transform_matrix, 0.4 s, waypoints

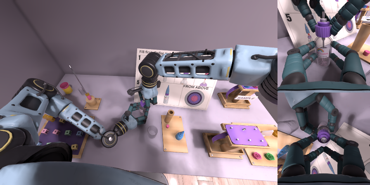R 420 71 107, 1 1 -100, 77 64 1, 24, tips 19 -20 130, 19 20 131, -19 5 126, -19 -5 126. L 406 86 47, 89 -44 -15, -44 -90 0, 33, tips 19 24 131, 19 -25 131, -19 -26 131, -19 25 131. Base. Head 17 52. Camera 125 23 559, 59 18 -79, 29 -96 0
right matrix: -0.637 0.770 0.009 0.420 0.771 0.637 0.006 0.071 -0.001 0.011 -1.000 0.107; gripper: 0.024; thumb: 0.019 -0.020 0.130; index: 0.019 0.020 0.131; middle: -0.019 0.005 0.126; ring: -0.019 -0.005 0.126
left matrix: 0.131 -0.443 0.887 0.406 -0.067 -0.896 -0.438 0.086 0.989 -0.002 -0.147 0.047; gripper: 0.033; thumb: 0.019 0.024 0.131; index: 0.019 -0.025 0.131; middle: -0.019 -0.026 0.131; ring: -0.019 0.025 0.131
base: 0.000 0.000 0.000
head: 0.295 0.905

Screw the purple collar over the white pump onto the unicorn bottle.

right matrix: 0.151 0.988 0.005 0.406 0.988 -0.151 -0.004 0.067 -0.003 0.005 -1.000 0.108; gripper: 0.010; thumb: 0.019 0.008 0.116; index: 0.019 -0.023 0.104; middle: -0.019 -0.021 0.107; ring: -0.019 0.021 0.107
left matrix: 0.136 -0.441 0.887 0.406 -0.069 -0.898 -0.435 0.087 0.988 -0.002 -0.153 0.045; gripper: 0.018; thumb: 0.019 0.005 0.125; index: 0.018 0.006 0.119; middle: -0.020 0.008 0.115; ring: -0.020 -0.008 0.115
